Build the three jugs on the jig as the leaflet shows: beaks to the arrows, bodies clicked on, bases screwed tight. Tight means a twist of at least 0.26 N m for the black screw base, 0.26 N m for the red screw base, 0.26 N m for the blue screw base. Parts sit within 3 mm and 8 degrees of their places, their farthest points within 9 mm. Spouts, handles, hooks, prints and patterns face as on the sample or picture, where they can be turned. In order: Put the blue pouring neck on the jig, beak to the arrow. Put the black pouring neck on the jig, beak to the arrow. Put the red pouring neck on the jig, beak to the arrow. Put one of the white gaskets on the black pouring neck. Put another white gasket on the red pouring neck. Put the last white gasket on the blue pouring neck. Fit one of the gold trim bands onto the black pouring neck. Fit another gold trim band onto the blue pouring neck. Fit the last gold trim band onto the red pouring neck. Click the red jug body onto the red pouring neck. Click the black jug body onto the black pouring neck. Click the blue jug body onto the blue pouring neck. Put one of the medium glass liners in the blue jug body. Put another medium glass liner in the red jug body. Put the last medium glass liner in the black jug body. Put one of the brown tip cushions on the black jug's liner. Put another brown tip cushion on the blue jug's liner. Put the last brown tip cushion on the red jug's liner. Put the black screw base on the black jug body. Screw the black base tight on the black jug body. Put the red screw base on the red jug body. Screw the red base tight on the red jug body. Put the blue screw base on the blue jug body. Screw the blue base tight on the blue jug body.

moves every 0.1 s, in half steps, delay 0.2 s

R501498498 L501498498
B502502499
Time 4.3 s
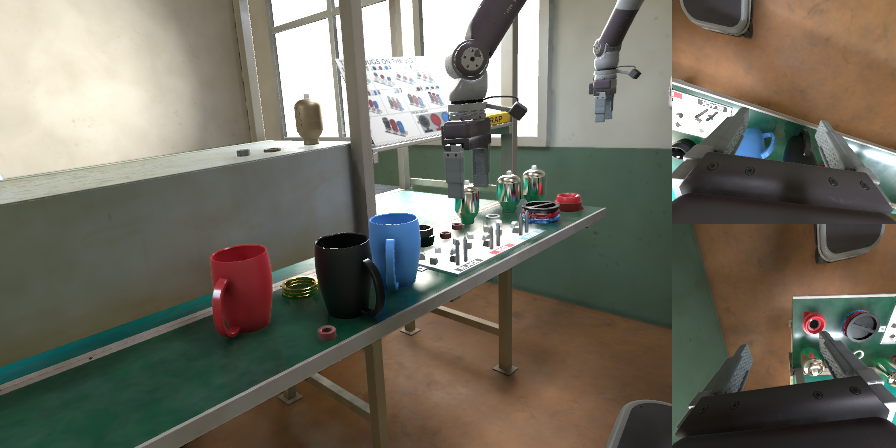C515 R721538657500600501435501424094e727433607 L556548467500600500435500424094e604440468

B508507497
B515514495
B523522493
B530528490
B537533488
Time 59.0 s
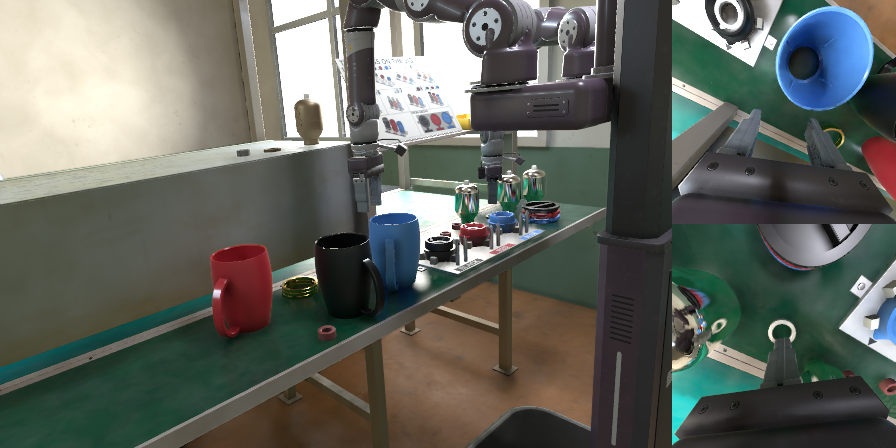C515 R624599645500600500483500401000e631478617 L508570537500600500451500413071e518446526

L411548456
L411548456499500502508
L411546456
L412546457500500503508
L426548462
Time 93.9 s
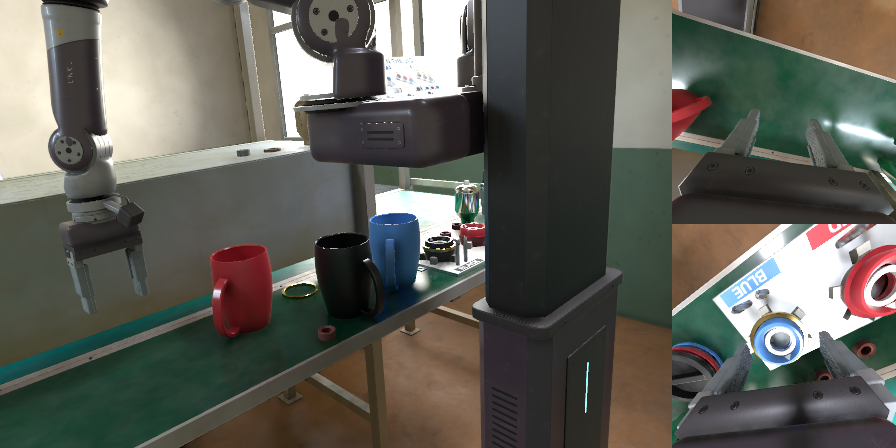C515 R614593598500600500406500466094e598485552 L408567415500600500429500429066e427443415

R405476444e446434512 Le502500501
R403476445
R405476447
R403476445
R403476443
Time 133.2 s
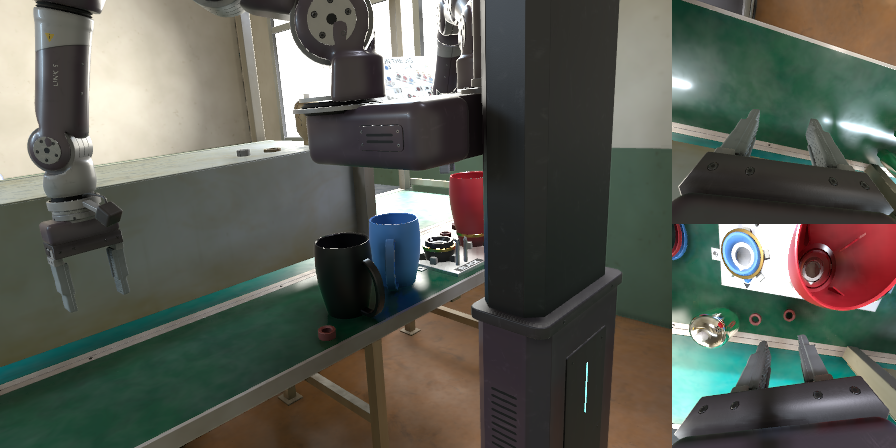C515 R577562605500600499450499413040e575459553 L399567418500600500429500429066e426445417

hold
hold
hold
hold
hold
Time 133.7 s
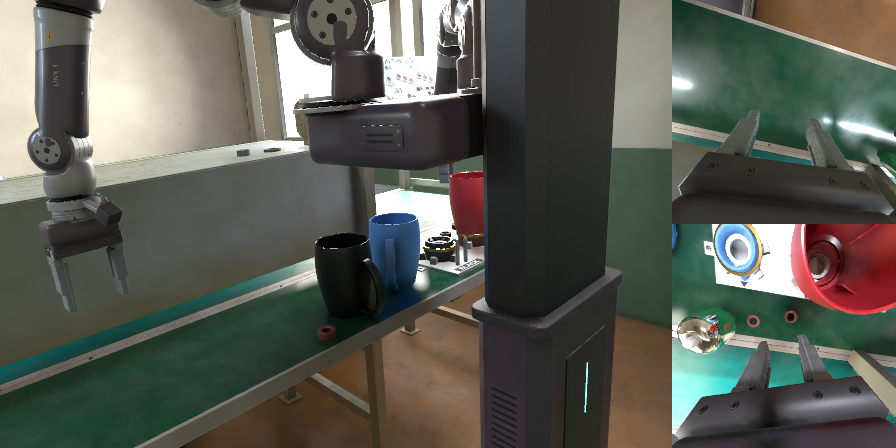C515 R577568605500600500450500413040e575464554 L399567417500600500429500429066e426445417

L501498496
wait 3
B500498500
B499492500
B499483500
R506502502 L506496502 B498474500
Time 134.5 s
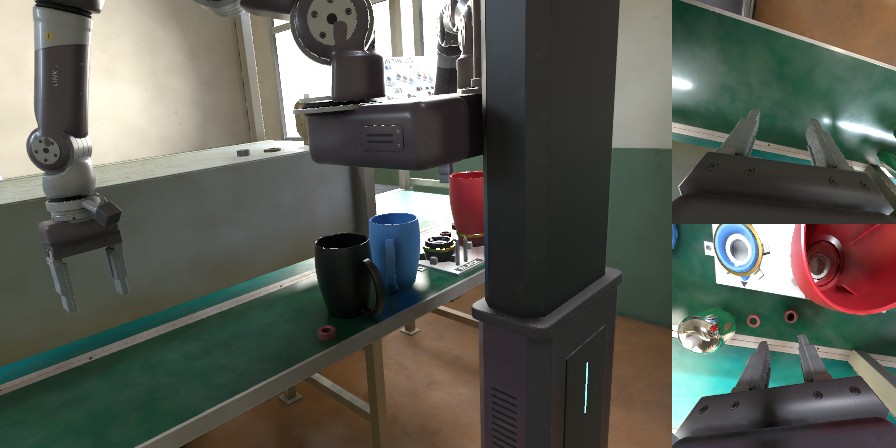C515 R577568605500600500450500413040e576464554 L399567417500600500429500429066e426445417

B498466500
B497458500
B496451500
B496445501
B496440501
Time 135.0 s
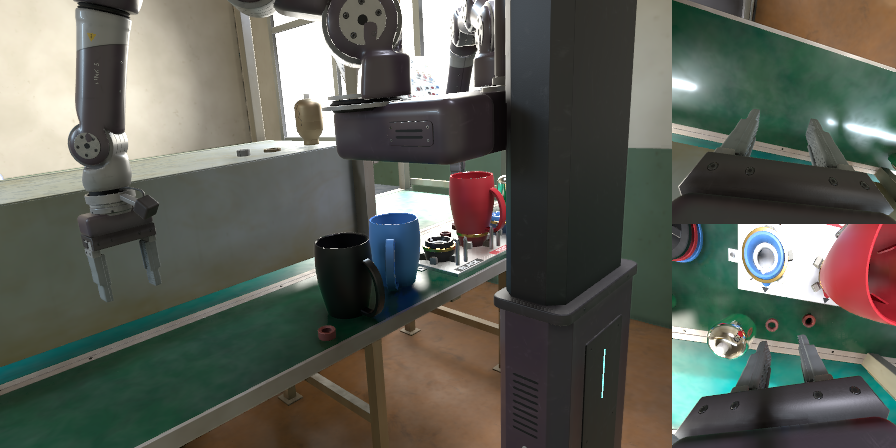C515 R591568616500600500450500413040e592464566 L414567428500600500429500429066e443445429

B495436500
B495432500
B495431500
B495429500
B495430500
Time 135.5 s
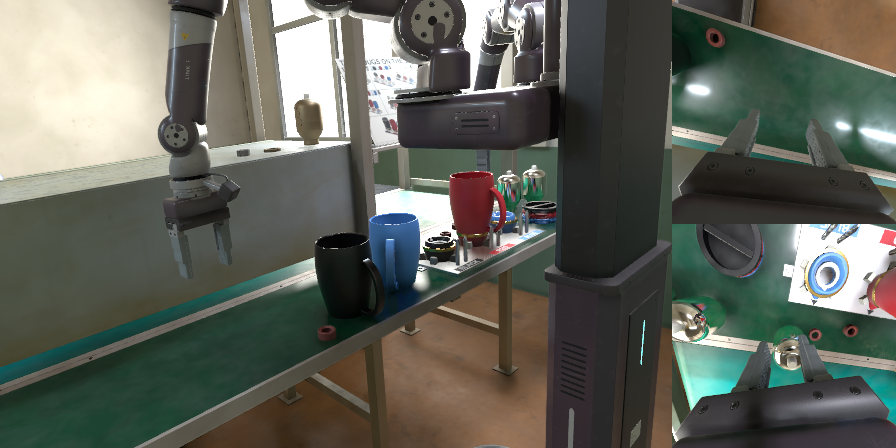C515 R616568633500600500450500413040e614464582 L438567445500600500429500429066e465445445

B495432501
B495434501
B495438500
B496443500
B497449500
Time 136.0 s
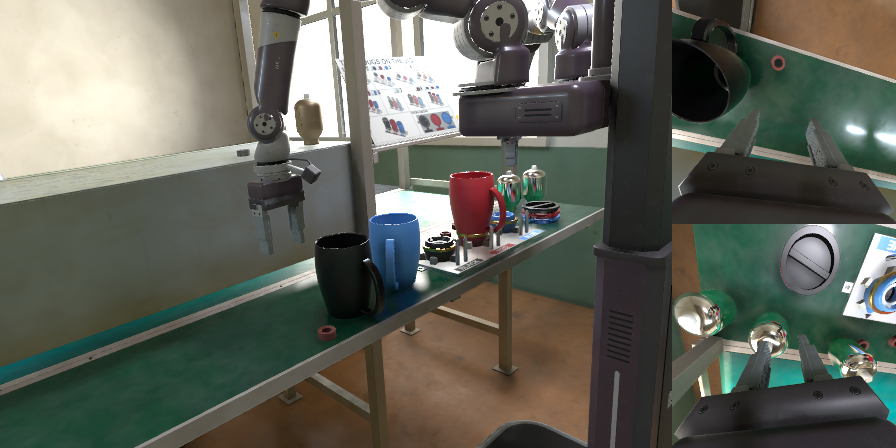C515 R646568656500600500451500413040e644464604 L469566467500600500430500429066e496445467

B497455500
B497463500
B498470500
B498479500
B499488500
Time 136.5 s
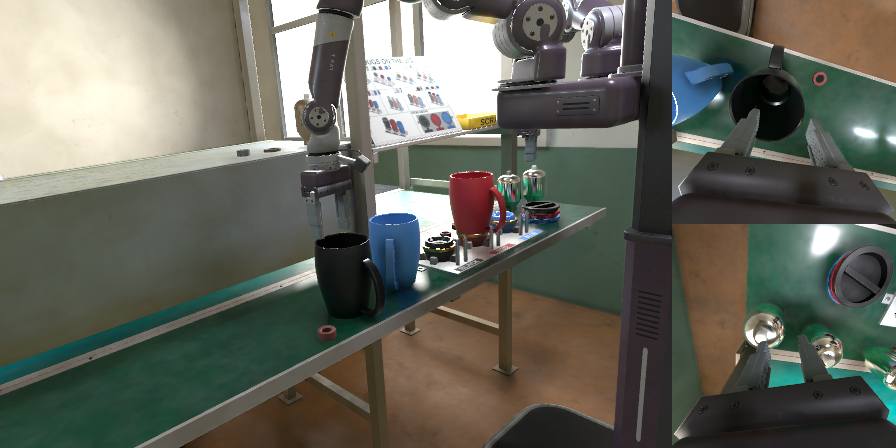C515 R668569671500600499451499413040e666464620 L491566483500600500430500429066e517445482

hold
hold
hold
hold
hold
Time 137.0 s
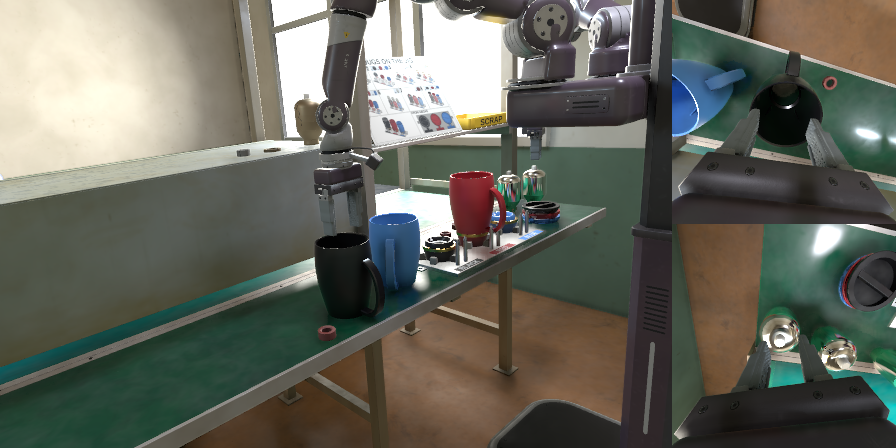C515 R672568674500600500451500413040e671464623 L495567486500600500430500429066e522445486

L500518500
L494538501
L494546498
L497538498
L501530498
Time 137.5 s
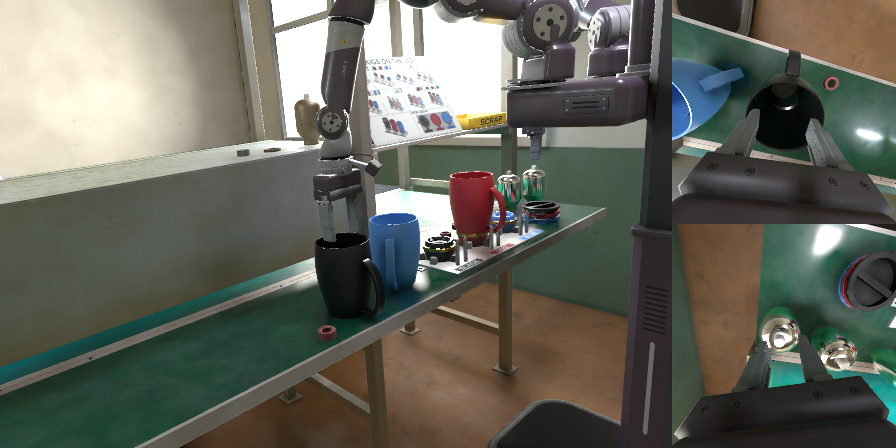C515 R672568675500600500451500413040e671464623 L495571486500600500430500429066e520449486

L503520500
L504510498
L501502498
hold
hold
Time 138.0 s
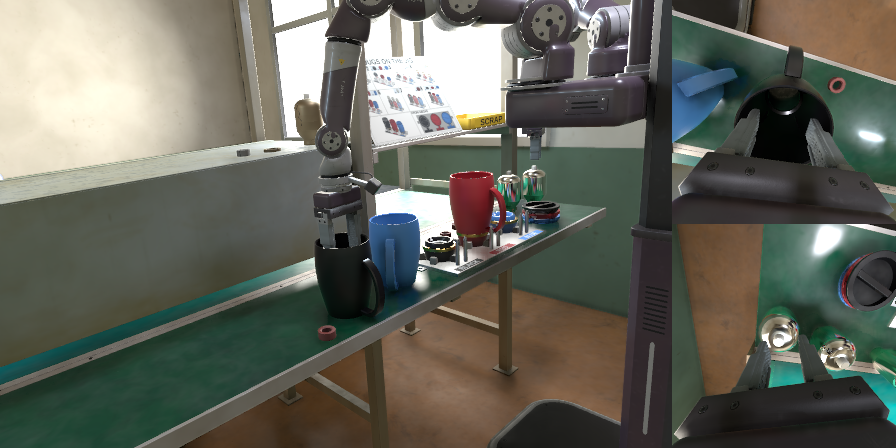C515 R672568674500600500451500413040e671464623 L494578486500600500430500429066e518455486

L501498498500500500522
hold
hold
hold
L501496498
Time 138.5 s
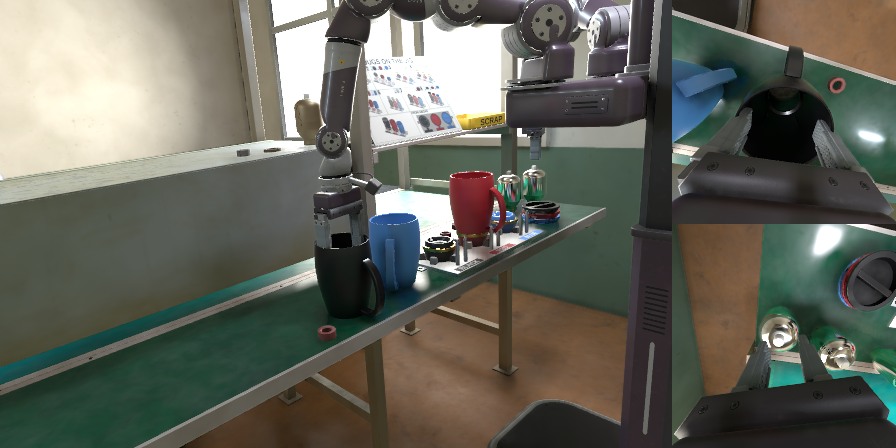C515 R672568674500600500451500413040e671464623 L494578486500600500430500429086e518456486

L501486498
L501472498
L506446505
L513424510
L518408516
L523400520500502500500
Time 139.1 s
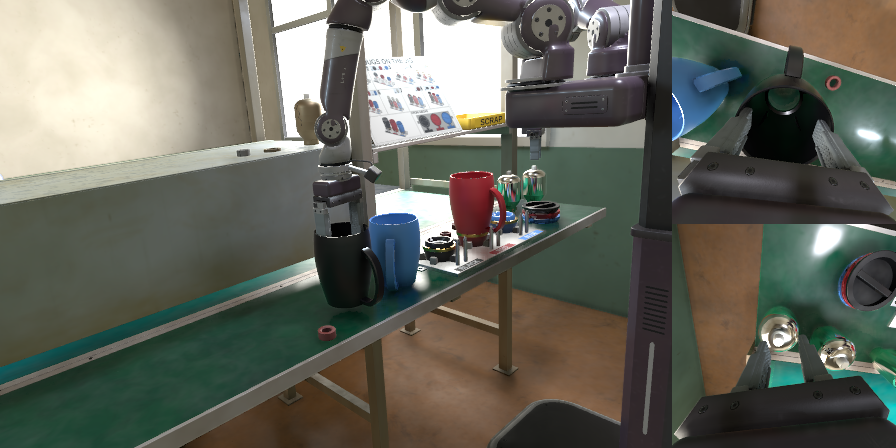C515 R672568674500600500451500413040e671464623 L495570487500600500430500429086e520450486

L526400522
L526402525
L531410528
L538424533
L550446547500504500500
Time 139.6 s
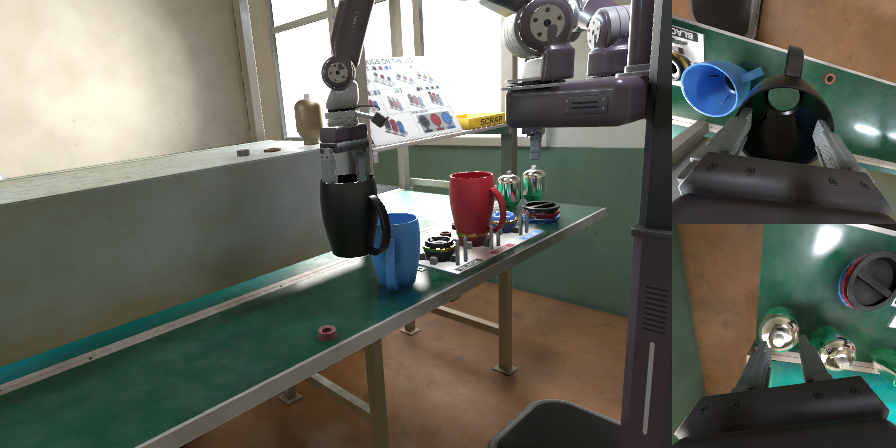C515 R672568674500600500451500413040e671464623 L501545493499600500429499429086e532428490

L563466562
L572482571501504498500
L575492573
L578498573501504498500
L576500572
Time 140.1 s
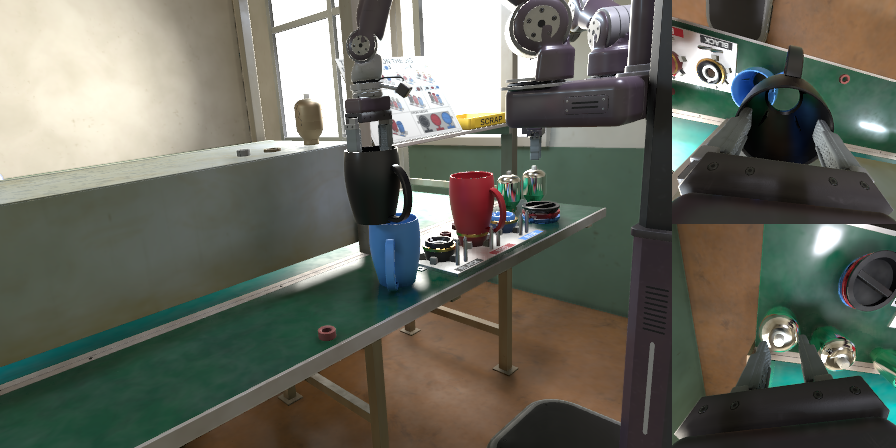C515 R672568675500600500451500413040e671464623 L516534508499600500427499431086e546415498

L576498572501504498500
L576498572
L575498571501504498500
L575500571
L573506572501504498500
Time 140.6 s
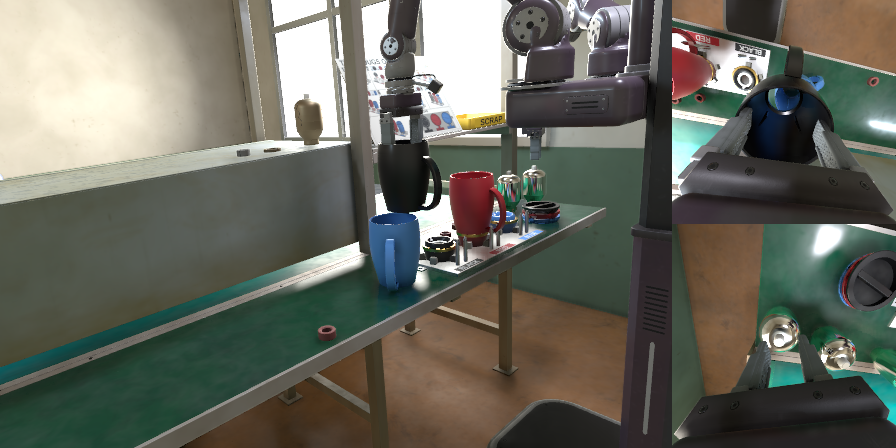C515 R672568675500600500451500413040e671464623 L537534528499600500426499433086e556412512

L571518568
L561542558501504498500
L550562547
L533570532
L521566518
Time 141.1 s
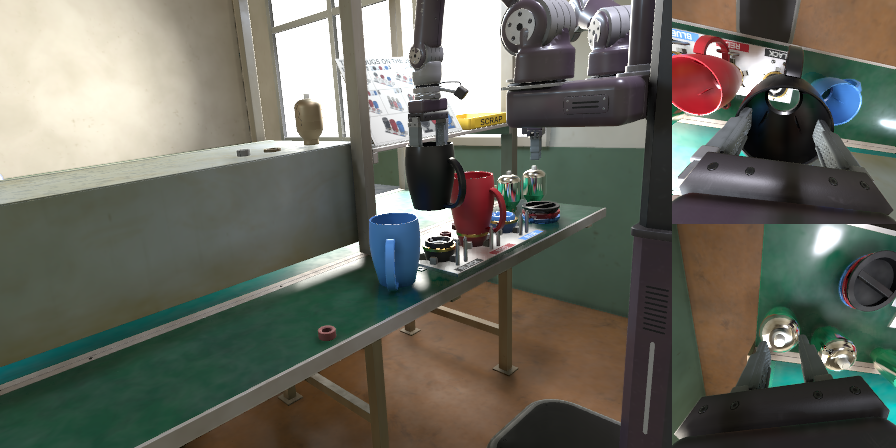C515 R672568675500600500451500413040e671464623 L556543547499600500423499436086e566419531

L512552507
L506536502
L502516497
hold
L500498497
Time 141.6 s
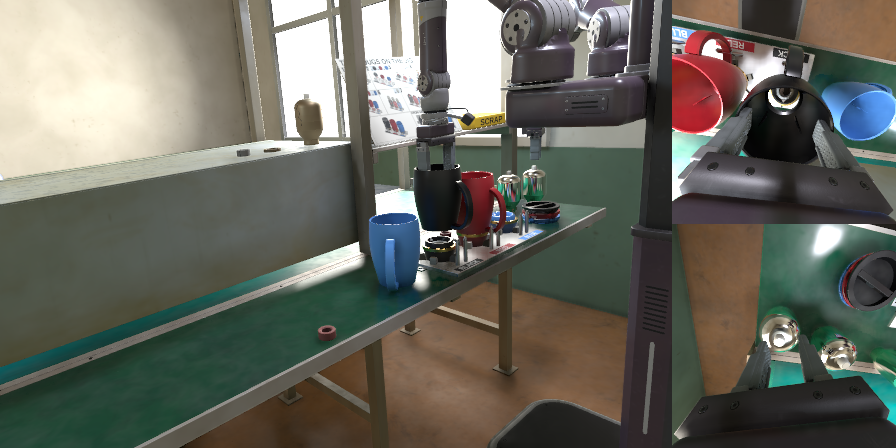C515 R672568675500600500451500413040e671464623 L559555550500600500423500436086e564429540

hold
hold
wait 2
L498514496
L495528496
L495528496
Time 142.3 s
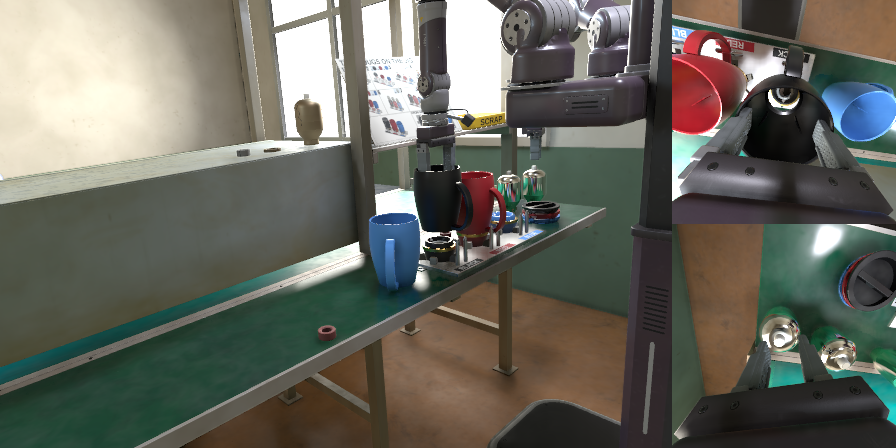C515 R672568675500600500451500413040e671464623 L559557550500600500423500436086e564430541

L498522496
L501520496
L500518497
L500516497
L500514497
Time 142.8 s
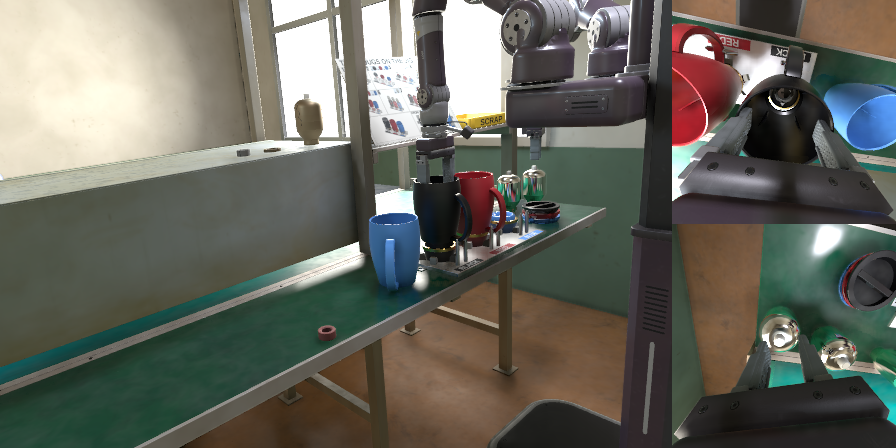C515 R672568675500600500451500413040e671464623 L558563550500600500423500436086e561436544

L500508497
hold
hold
hold
hold
L498498496
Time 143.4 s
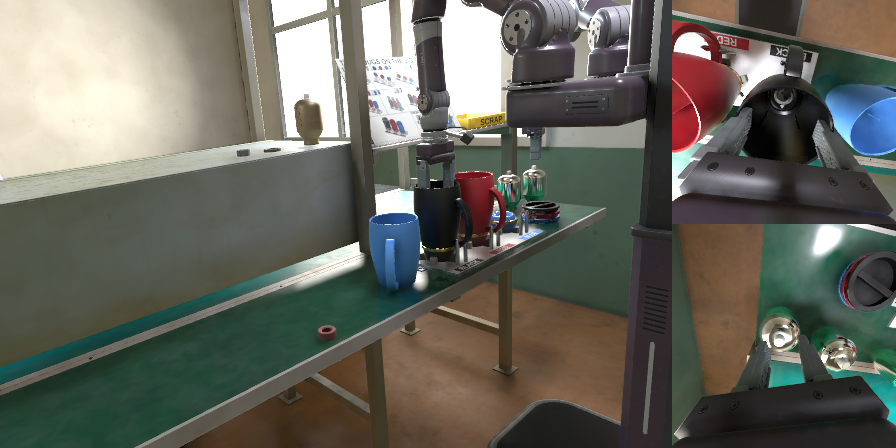C515 R672568675500600500451500413040e671464623 L558566550500600500423500436087e560439545

hold
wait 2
L500508497
L500518497
L500524497
L498530499
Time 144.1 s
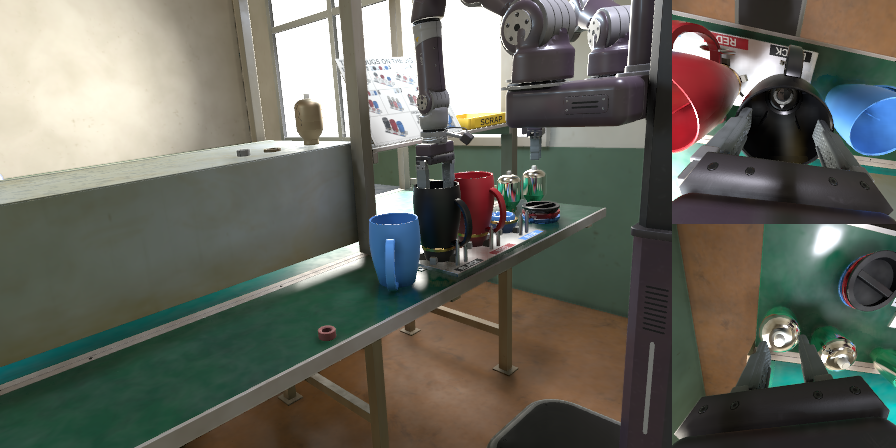C515 R672568675500600500451500413040e671464623 L558566550500600500423500436087e560439545

L500532497
L500526497
L500514497
L500498497
L500486497
